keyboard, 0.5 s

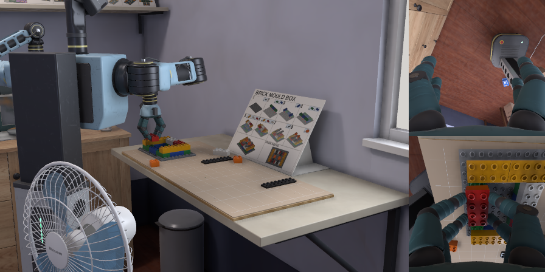R -223 423 1922, 2 100 1, 84 -2 54, 25, tips 19 -19 130, 19 22 131, -19 22 131, -19 -19 131. L -681 213 1931, 0 100 0, 90 0 -44, 112, tips 19 66 131, 19 -66 131, -19 -66 131, -19 66 131. Base. Camera 510, 0 22 98, 100 1 0

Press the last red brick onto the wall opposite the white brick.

R> f20 w1 e1 x15
